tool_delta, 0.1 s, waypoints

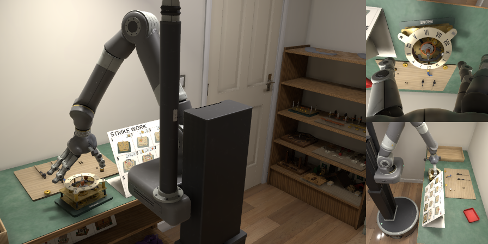R -402 692 1270, -13 98 14, -75 -1 -66, 152, tips 0 -93 176, 30 125 156, 0 91 178, -30 122 159. Base. Camera 842, 1 35 94, 100 -3 0

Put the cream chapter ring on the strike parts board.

R508504512498499485500t500499500i500500500m500499500r500504497 B500500501
